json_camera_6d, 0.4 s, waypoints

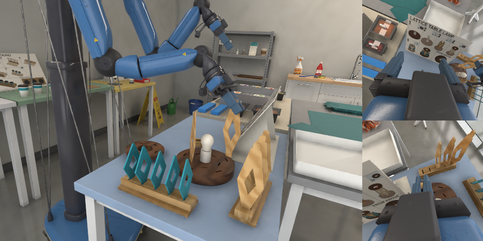R 185 -36 709, 51 83 -22, -64 20 -74, 8. L 223 -344 1015, 58 81 10, -23 29 -93, 94. Camera 409, 7 -95 -31
{"right": {"position": [0.185, -0.036, 0.709], "rotation": [0.574, -0.518, -0.635, -0.641, 0.198, -0.741], "gripper": 0.008}, "left": {"position": [0.223, -0.344, 1.015], "rotation": [0.778, -0.520, -0.352, -0.231, 0.285, -0.930], "gripper": 0.094}}

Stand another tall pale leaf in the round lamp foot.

{"right": {"position": [0.147, -0.035, 0.753], "rotation": [0.544, -0.503, -0.672, -0.695, 0.178, -0.696], "gripper": 0.000}, "left": {"position": [0.223, -0.344, 1.014], "rotation": [0.779, -0.521, -0.349, -0.228, 0.284, -0.931], "gripper": 0.094}}
